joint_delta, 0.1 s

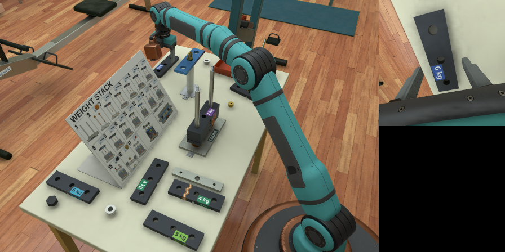R joints -17 42 54 0 84 -115, 1004 288 55, 0 0 -100, -75 -67 0, 74. Base. Camera -282 629 914, 67 -24 -71, -34 -94 0

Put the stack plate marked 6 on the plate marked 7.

R500502507500491500500 B500500500
